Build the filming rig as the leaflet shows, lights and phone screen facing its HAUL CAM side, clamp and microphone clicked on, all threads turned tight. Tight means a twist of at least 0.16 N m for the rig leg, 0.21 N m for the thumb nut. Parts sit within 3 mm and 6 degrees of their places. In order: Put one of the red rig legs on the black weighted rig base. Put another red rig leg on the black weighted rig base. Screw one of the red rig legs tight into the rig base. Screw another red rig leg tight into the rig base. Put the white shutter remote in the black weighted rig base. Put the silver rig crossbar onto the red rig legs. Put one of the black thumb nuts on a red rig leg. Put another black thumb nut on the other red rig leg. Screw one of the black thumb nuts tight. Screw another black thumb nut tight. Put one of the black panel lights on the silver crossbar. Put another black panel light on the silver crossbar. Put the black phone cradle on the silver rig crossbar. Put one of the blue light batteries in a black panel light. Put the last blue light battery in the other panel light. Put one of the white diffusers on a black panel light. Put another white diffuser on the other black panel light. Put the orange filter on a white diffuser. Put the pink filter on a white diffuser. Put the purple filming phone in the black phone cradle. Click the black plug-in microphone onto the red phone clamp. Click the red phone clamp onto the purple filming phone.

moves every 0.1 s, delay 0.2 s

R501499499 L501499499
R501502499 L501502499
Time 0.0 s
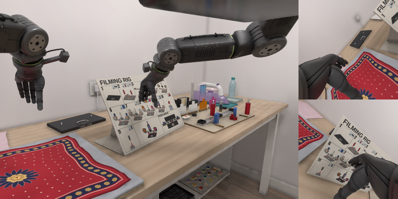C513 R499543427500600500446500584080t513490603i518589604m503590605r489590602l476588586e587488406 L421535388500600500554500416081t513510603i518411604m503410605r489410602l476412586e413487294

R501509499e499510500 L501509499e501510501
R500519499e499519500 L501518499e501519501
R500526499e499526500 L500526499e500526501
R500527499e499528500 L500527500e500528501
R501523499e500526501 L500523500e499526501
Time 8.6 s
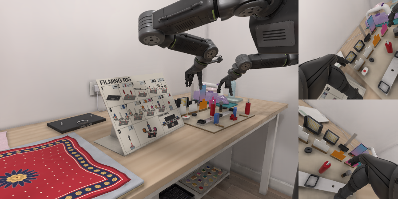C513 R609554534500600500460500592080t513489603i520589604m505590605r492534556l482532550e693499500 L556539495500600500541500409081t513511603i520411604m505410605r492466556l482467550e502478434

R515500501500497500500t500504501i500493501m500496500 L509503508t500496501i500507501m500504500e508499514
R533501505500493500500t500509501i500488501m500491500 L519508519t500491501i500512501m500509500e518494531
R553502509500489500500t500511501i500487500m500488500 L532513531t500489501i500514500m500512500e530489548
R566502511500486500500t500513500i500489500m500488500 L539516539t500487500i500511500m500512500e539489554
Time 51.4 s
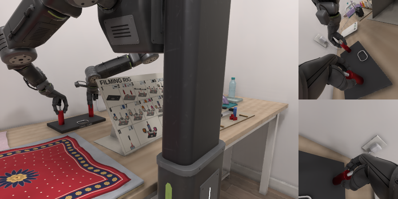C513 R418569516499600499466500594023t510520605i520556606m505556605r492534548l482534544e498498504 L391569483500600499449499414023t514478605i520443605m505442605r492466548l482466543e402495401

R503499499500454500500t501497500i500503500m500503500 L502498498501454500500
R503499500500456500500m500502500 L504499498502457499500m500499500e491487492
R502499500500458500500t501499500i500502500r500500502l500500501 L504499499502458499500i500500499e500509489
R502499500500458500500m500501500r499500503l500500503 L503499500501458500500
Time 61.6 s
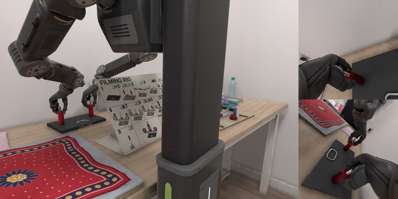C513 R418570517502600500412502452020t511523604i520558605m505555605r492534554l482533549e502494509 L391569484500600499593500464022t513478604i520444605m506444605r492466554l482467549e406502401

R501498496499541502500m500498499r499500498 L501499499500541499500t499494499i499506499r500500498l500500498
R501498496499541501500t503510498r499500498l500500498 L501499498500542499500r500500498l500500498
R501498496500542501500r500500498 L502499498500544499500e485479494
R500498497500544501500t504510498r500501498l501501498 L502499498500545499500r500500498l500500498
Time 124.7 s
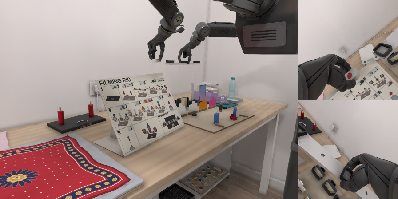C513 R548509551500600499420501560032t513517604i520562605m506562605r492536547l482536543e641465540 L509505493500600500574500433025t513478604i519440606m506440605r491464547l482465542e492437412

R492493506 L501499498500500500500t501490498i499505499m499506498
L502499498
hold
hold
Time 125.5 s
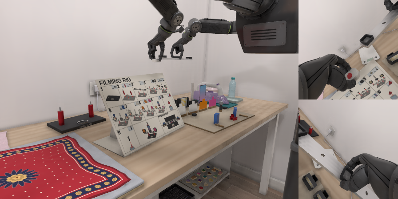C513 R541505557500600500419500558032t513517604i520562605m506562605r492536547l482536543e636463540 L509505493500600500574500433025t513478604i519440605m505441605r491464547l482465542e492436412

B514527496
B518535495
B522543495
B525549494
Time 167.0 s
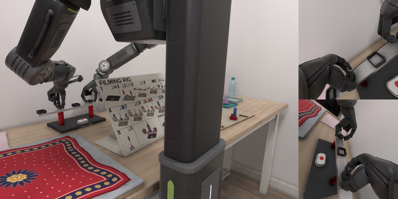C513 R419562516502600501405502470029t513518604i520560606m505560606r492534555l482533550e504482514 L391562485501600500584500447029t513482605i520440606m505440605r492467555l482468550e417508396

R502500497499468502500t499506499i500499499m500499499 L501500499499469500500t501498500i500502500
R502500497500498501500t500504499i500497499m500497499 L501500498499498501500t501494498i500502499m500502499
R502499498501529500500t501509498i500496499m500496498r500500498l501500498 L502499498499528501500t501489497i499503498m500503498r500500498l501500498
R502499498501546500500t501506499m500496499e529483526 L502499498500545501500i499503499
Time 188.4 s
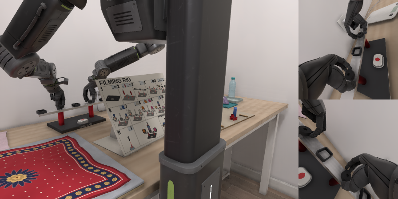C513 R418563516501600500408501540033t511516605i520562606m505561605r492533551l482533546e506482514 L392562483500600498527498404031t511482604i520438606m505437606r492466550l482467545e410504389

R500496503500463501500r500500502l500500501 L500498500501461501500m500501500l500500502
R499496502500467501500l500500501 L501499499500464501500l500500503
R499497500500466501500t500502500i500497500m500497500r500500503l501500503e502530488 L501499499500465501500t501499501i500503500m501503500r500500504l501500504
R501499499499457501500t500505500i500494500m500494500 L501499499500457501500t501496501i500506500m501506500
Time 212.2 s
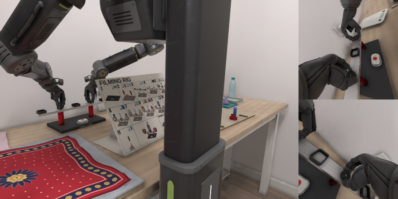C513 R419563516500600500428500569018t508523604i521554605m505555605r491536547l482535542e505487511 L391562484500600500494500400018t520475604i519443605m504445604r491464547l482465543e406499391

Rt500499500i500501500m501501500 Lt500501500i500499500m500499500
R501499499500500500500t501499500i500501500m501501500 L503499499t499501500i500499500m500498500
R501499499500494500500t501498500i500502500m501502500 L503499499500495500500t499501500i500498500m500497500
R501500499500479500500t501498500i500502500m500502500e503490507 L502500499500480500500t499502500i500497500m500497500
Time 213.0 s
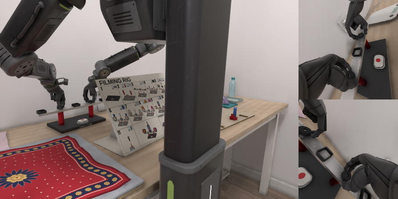C513 R419563516501600500410501544033t510516604i521561605m506562605r491535549l481535544e506483514 L392563484501600499523499403032t518482604i519438605m504439604r491465548l482466544e408502389

Ri499496500m500495500 Li501504500m501504500
R500499500t501503500i500496500m500500499 Lt499495500i500504500m500505500r500500502l500500501
Rt500510498i499495499m500495498 Lt500496499i499501500m500502499
Rt502524492i498489497m499488495r500500498l500500498 Lt501485496i499507499m499506498r500500499l500500499
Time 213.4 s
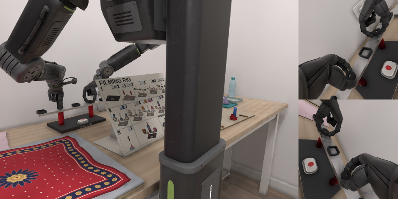C513 R419563516500600500402500520024t513521604i520557605m505558605r491534555l482533550e505480516 L391562484500600500548500412023t513479605i520443605m506442605r491466555l482467550e411506389

R501499499500502500500t504535484i497484494m499482493 L500500499500501500500t502476491i498511496m499511495r500500497l501500498
R501499499500504500500i498484494r500500497l501500498 L500499499500504500500t502473489i498514495m499513494
R501499500500507500500t504535483i498482493m500482492l501500498 L500499499500507500500t502472488i498515495m500515494r500500498l501500498
R501499500500509500500r500500498 L500499499500509500500t503470486i498516494m500516493r500500498l500500498
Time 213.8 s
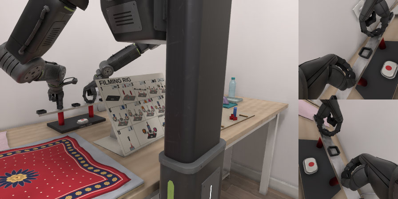C513 R419563516500600500402500521019t513523604i519555605m505556605r491534553l482533548e505480515 L392563484500600500547500412019t513476604i520445605m505443605r492466553l483467548e411506389

R501499500500510500500i497483494m499481492r500500498l500500498 L500499499500510500500t503467484i498518494m500517493r500500498l500500498
R501499499500511500500t504533484i497485494m497482492r500500498l500500498 L500499499500510500500t502466482i497518493m499518492r500500498l500500498
R501499500500511501500t504531486i498486495m497483493r500500498e499503498 L500499499500510500500t501466483m499517493r500500498
R501499500500511501500t505529488i498487496m498484494r500501498l500501498 L500499499500510500500t500468485i497517494m499516493r500500498l500499498
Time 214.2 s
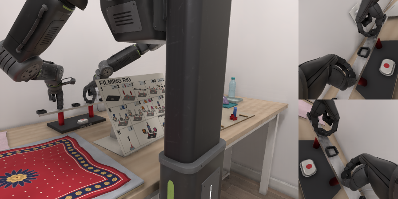C513 R419563516500600500405500531019t511523604i520554605m506557605r492533550l482533545e506482515 L391563484500600500537500407018t516475604i521445605m505444605r492467551l482467546e410504389

R501499501500510501500t507528488i498488496 L500499499500510501500t499470486m500515494r500499498
R501499501500510500500t507526489i497489496m500485493r500501499 L500499499500510501500t498472487i498516494m500514494
R501499500501510500500t507525490i497490496m500486494r500501499l500501499 L501499499500510500500t496474489i498515495m500512495r500499499l500499499
R501499500501511500500t507524491 L501499499500510500500t495475489r500499499
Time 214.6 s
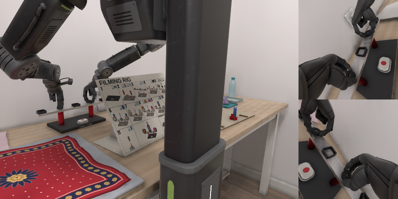C513 R419563516499600499409500542019t509523604i521554605m504557605r492534548l482534544e506483514 L391563484500600500527500404018t517476604i520444605m504445605r492466548l482466544e408503389

R501499501500511500500i498490497m500487495r500501499 L501499499500511500500t494476490i499514495m501511496
R501499501500511500500t509525491m501486495r500501499 L501499499500511500500r500499499l500499499
R501499501500511500500 L501499500500511500500t493475490i499515495
R501499501500511500500 L502499500500511500500
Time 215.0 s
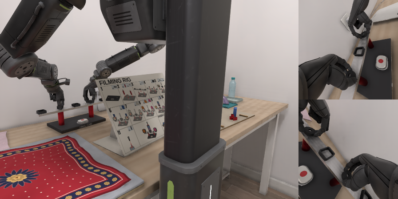C513 R418563516499600500414500552019t508523604i521554605m505557605r492535547l482535543e506485513 L391563484500600500516500401018t519475604i520444605m505445605r492465547l482465543e407501389

R501499500500510500500t511523492m499487495 L502499500500511500500t490475489r499499500
R501499500500510500500t511522493i497491497m498488495 L502499499500511500500
R501499499500510500500t512521493 L502499499500511500500t488476490m500510496
R501499499500511500500t512520493i497492497m499490496 L502499499500511500500t488474489
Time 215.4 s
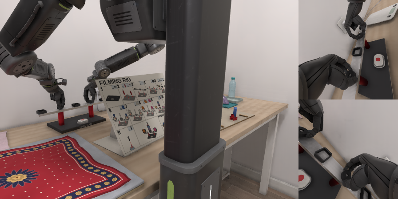C513 R418563516499600500421500561019t508523604i521554605m506556605r492536547l482535543e506486512 L391563484500600500504500400018t520475604i520444605m505446605r491464547l482465543e406500390

R501499499500510500500t513521493i497491497 L502499499500510500500
Rt513525491i497489496m500489495 Lt486474489
Rt514529488i497487495m500486494
Ri497486495m499486494
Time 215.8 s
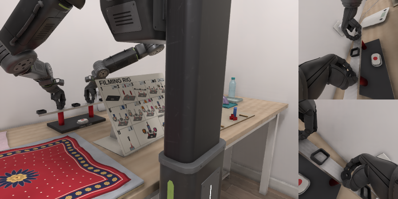C513 R419563516499600499427500569019t508523604i520554605m505555605r492536547l482535543e505487511 L391563484500600500495500400017t521475604i520444605m504446605r491464547l482465543e406499391

Rt515529487 Lt485476489
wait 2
Rt516528488m500487494
Rt510518495i499492498m500492497 Lt494485495i499509498m501506498
Rt502503500i500499500m500498500 Lt498497500i500502500m500501500
Rt500499500i500501500m500501500 Lt500501500i500499500m500499500
Rt501499500i499502500m500501500 Lt499502500i500499500m500498500
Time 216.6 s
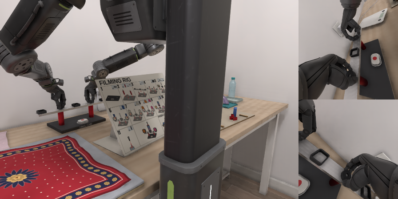C513 R419563516499600500428500569019t507523604i520555605m505555605r492536547l482535543e505487511 L391563484500600500494500400018t522475604i520443605m504446605r491464547l482465543e406499391

R501500499500494500500t501499500i499502500m500502500 L502499499500495500500t498502500i500498500m500498500
R501500499500479500500t501498500i500502500m500502500 L502499499500480500500t498503500i500498500m500498500
R501499499500465500500t503494500i500505500m500506500r500500501l500500501e505485510 L501499499500465500500t496507500i500495500m501494500r500501502l500501502
R502499499500455500500t504495500m500505500r500499503l500499503 L501499499500455500500t494506500i500497500m501494500r500502503l500501503
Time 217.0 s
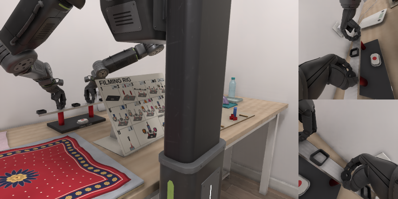C513 R418563516499600499426500567024t507521604i520557605m505558605r492536547l482535543e505487512 L391563484500600500496500400023t522478604i521441606m503443605r491464547l482465543e406500390

R502498501500457500500t505505501i500495500m501495500r500498508l501498507 L501498500501457500500t492496500i499507499m502504500r501502508l501502507
R501497502500471501500t503505501i500495500m501495500 L501498500501470501500t495495500i499506499m501504500
R501497503t502506500i500495500m500495500 L501498500i500506500m500505500r500500504
Rt501504499 Lt499496500i500499500m500499500
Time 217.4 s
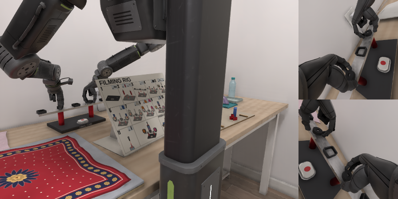C513 R419563516501600500404501527026t511519605i520558605m505559606r492534553l482533548e506480515 L392563484501600500540499409026t514480604i520442605m505441605r492466553l482467548e410504389

Rt501519494i499491497m499492496r500500499l500500499 Lt500492498i499503499m500505498
Rt502531487i498484494m499486493r500500497l500500498 Lt502480494i498510497m500511496r500500498l500500498
R501498500500502500500t503536483i497481493m499483492 L501499499500501500500t504470487i498516495m499517493
R501498500500504500500r500500498l501500498 L501499499500504500500t504469486i498517494m499517492r500500497
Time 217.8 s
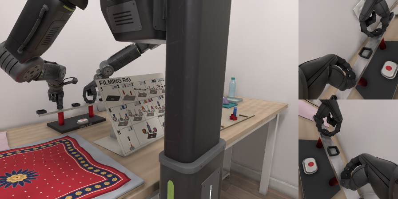C513 R419563516500600499402500520021t513523604i520555605m505556605r492534554l482533549e506479516 L392562484500600500548500412022t513477604i520443605m505442605r492466555l482467550e411505389

R501498500501507500500m500483492r500500498l501500498 L500498499500507500500t504468484i498517494m499518492l501500498
R501498500501509500500r500500498 L500498499500509500500t504468484r500500498
R501498500501511500500t504534484i497483494m500483493r500500498l500500498 L500498499500510500500r500500498l501500498
R501498501500511500500t504532485i498484494m500484493r500500498 L501498500500510500500r500500498l500500498
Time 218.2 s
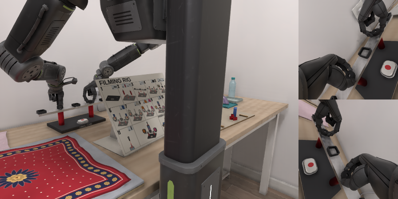C513 R419563516500600500403500524019t512523604i520554605m505556605r492534551l483533547e506481515 L392562484500600500544500410019t514475604i520445605m505443605r492466552l482467547e410504389

R501498501500511500500t504530487i498486495m500485494r500500498l500500498 L501498500500510500500t501470486m500517493r500500498
R501498501500511500500t505527489i498487495m500486494r500501498l500501498 L501498500500510500500
R501498501500511500500t505525490i497489496m499487495 L501498500500510500500t499472487i497515494m500515493r500499498l500499498
R501498501500511501500t505523492i497490497m499488496 L501499499500510500500t498473488i497514495m500513494
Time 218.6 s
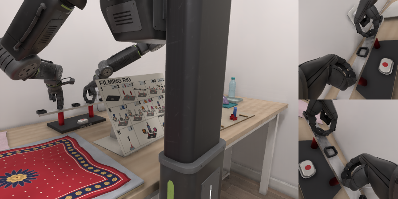C513 R419563516500600499406500535019t510523604i521554605m506557605r492534549l482533544e507483514 L391562484500600500533500406018t516475604i520445605m504444605r492466550l482467545e409503389

R501498501501511501500t506523492r499501499l500501499e497502498 L501499499500510500500t497475489i498514495
R502498501501511500500i498491497 L501498500500510500500t497474489r500499499l500499499e494492503
R502498502501511500500t508521493m499488495r500501499 L501498500500510500500t496473488i499515495
R502498502500511500500r500501499 L502498500500511500500t495472487i499516494m501513494
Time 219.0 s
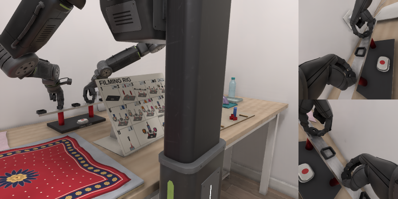C513 R418563516499600499411500545020t508523604i521554605m505557606r492535547l482534543e506484514 L391562484500600500523500403018t517475604i519444605m504444605r492465548l482466543e407501389

R502498502500511500500 L502498500500511500500
R501498501500511500500t509523492i497489496 L502498500500511500500
R501498501500511500500t510525491i496488496 L503498500500510500500t492473488i498515495r499499499
R501498500500511500500 L503498499501511500500
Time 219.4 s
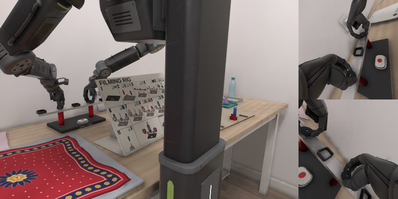C513 R418563516500600500417500555019t508523604i521555605m505556605r492536547l482535543e506485513 L391562484500600500511500401018t519475604i520444605m504445605r492465547l482465543e406499390

R501498500500511500500t511526491 L503498499501511500500t490473488m500511495
R501498500500510500500t511526490i498487495 L503498499500511500500
R502498500501509500500t512526490 L503498500500510500500t488473488m501511495
hold
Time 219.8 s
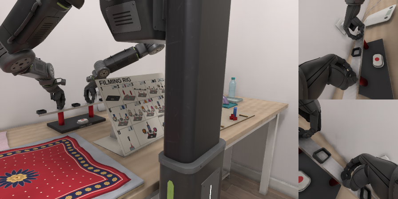C513 R418563516500600499424500565019t507523604i520554605m505555605r492536547l482535543e505487512 L391562484500600500500500400018t520475604i520444605m504445605r491464547l482465543e405498390

R501498499500504500500t513525491i497488496 Lt487474488
hold
Lt485474487i498515495
Rt514525491
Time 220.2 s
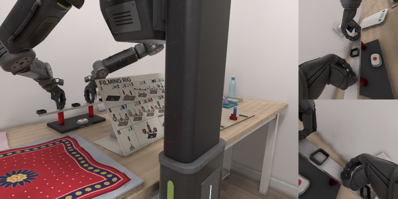C513 R419563516500600500428500569018t507523604i521554605m505555605r492536547l482535543e505487511 L391562484500600500494500400018t520475604i520444605m504445605r491464547l482465543e405498391

hold
Rt515525491 Lt487472486m501512494
Lt487470485i498516494m501513494
R500497499
Rt516524490 Lt488469485
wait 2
Rt511515496i498492498m500495498 Lt494480493i500510497m501508497
R500497499500500500500t502503500i500499500m500499500 Lt498497499i500502499m500501499
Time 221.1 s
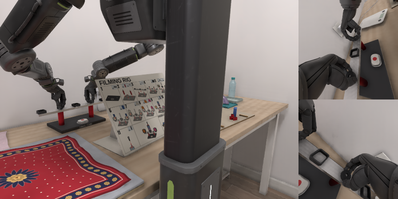C513 R419563516500600499428500569019t508523604i520554605m505555605r492536547l482535543e504487511 L391562484500600500494500400018t520475604i519445605m504445605r491464547l482465543e405498391

Rt500499500i500501500m500501500 L502499499t500501500i500499500m500499500
R501498498500498500500t500499500i500502500m500501500 L502499499500498500500t499501500i499498500m500498500
R501499498500485500500t501499500i500502500m500502500 L501499498499485500500t499501500i500498500m500498500
R501499499500469500500t501498500i500503500m500503500 L501499498499469500500t499502500i500497500m500497500
R501499499500457500500t503494500i500505500m500506500r500499502l500500501e504480512 L501499498500457500500t497507500i500495500m501494500r500501502l500501502
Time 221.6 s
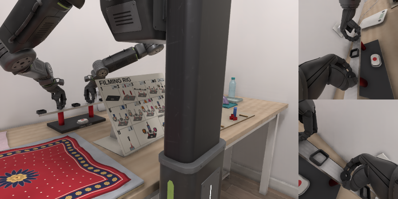C513 R418562516500600499425500566024t507520604i521557605m505557605r492536547l482535543e505487512 L392562484500600500498500400022t520478604i519442605m503443605r491464547l482465543e405498391

R502499500500454501500t505504500i499497500m500498500r500498509l500498507 L501499499501454501500t493499501i501502501m502498501r501502509l501502507
R501498500500467501500t505506500i499495500m500496500 L500498500501466501500t493496500m502499500
R501498501t503506500 Lt496495500i500505500m501499500
R501498501500494501500t501501500i500499500m501500500 Lt499499500m500501500
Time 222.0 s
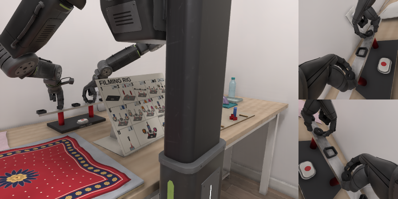C513 R418563516500600500403501525023t512521604i520556605m505558605r492534554l482533548e506480515 L392562484500600500543499410026t514479605i520442606m505439605r492466554l482467548e409503389

Rt500515496i499494498m500494498r500500499 Lt501486496i499507498m500508498r500500499
Rt502528489i498487495m499488495r500500497l501500498 Lt502478493i499511497m500512497r500500497l500500498
R501499499t503537482i497482493m499483492 Lt501483495i499509498m500507498
R500499499500503500500r500500498 L500499499500503500500t501480493i498510497m500508497r499500498
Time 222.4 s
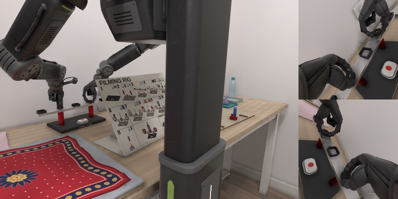C513 R418562516500600500402500520020t513522604i520554605m505556605r492534554l482533549e506479516 L392562484500600500548500412020t513476604i520444605m505442605r492466554l482467549e410504389

R500498500500507500500i498482493m500483492r500500498l501500498 L500499499500506500500t502477491i498512496m499510496r499500498l501500498
R500498500500509500500r500500498 L500499499500509500500t502475490i498513496m499511496r500500498
R500499500500510500500m499484493r500500498l500500498 L500499499500510500500t502474489i498514495r500500498l500500498
R500499500501510500500t503532486i497485495m498485494r500500498l500500498 L500499499500510500500t502471487i498515495m500513495r500500498l500500498
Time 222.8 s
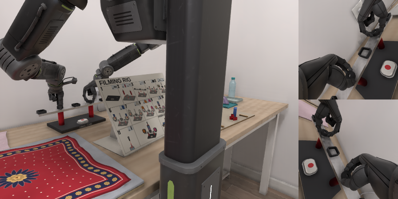C513 R419562516500600499403500525019t512523604i520553605m506556605r492534551l483533546e506481515 L392562484500600500543500410019t514475604i520445605m505442604r492466551l483467546e409503389

R501499500501511500500t503529487i497487495m499486494r500500498 L500499499500510500500t502468484i497517493m500514494r500500498
R501499500500511500500t503527489i498489496m499487495r500501498l500501498 L500499499500510500500t502467483i497518493m500515494r500499498l500499498
R501498501500511500500t504523492i499490497m499489496 L500499500500510500500t501467483r500499498
R501498501500510500500t505522493i499491497m499489496r500501499 L500499500500510500500
